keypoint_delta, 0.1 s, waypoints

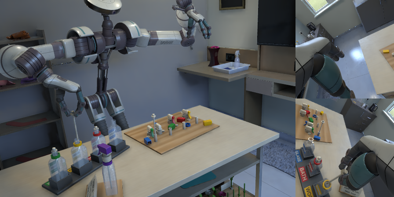R -343 367 1040, 0 100 0, 100 0 4, 13, tips 21 39 153, 34 72 155, 9 72 155. L 300 188 1769, 0 100 0, -68 0 73, 119, tips 21 14 152, 30 -130 154, 6 -130 154. Base. Camera 656, -3 31 95, 100 9 0

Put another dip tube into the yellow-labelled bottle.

R499523500513500501488500500t500505499i499497498m500497499 L500500500500501499500500499 B500500500
